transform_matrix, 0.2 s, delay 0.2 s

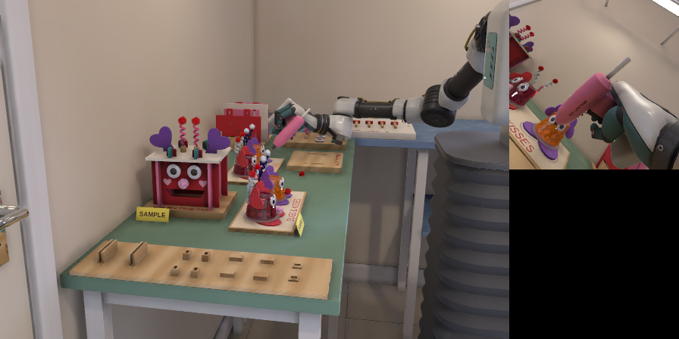R 591 -443 115, 89 22 -39, 31 32 90, 0, tips 2 24 120, 20 32 95, 5 34 95, -8 25 74, -18 29 80. Base. Camera 334 1191 434, 18 -95 -27, -98 -19 0
matrix: -0.322 0.312 0.894 0.591 0.922 0.317 0.222 -0.443 -0.215 0.895 -0.390 0.115; gripper: 0.000; thumb: 0.002 0.024 0.120; index: 0.020 0.032 0.095; middle: 0.005 0.034 0.095; ring: -0.008 0.025 0.074; little: -0.018 0.029 0.080
base: 0.000 0.000 0.000

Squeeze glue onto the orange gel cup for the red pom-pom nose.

matrix: -0.327 0.293 0.899 0.597 0.918 0.324 0.228 -0.443 -0.224 0.900 -0.375 0.111; index: 0.020 0.030 0.091; middle: 0.005 0.032 0.092; ring: -0.008 0.026 0.071; little: -0.015 0.029 0.079
